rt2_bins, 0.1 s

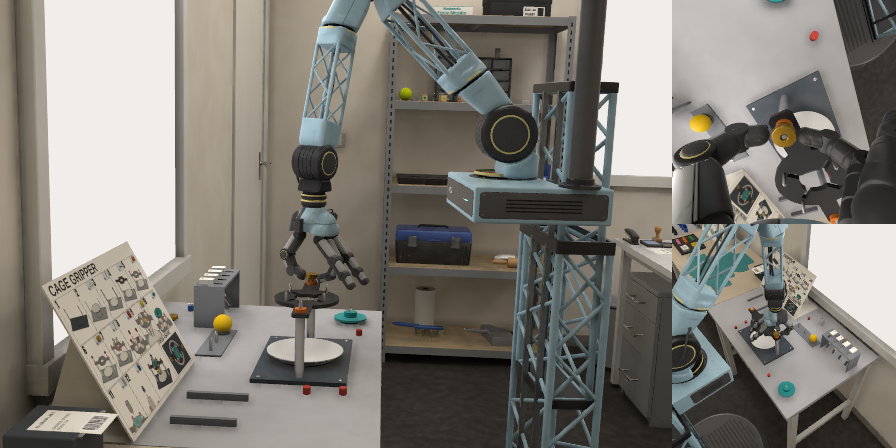R 518 78 159, 0 0 -100, -83 56 -1, 34, tips 0 -30 158, 30 125 157, 0 27 160, -30 125 156. Base. Camera 515 1873 574, -3 -99 -15, -100 2 3

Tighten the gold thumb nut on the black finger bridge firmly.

0 128 128 128 128 128 128 214 128 128 128 128 128 128 128 128 128 128 128 128 128 128 128
